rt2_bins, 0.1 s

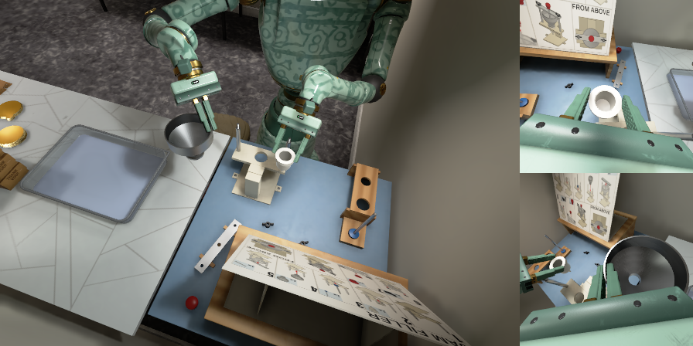R 569 -315 368, 67 37 -64, 48 -88 0, 5. L 574 -110 271, 68 -34 -64, -46 -89 -1, 56. Base. Camera 1012 -210 875, -52 4 -85, -1 100 5

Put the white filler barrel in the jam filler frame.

0 128 128 128 128 128 128 255 114 117 124 128 128 119 148 128 128 128
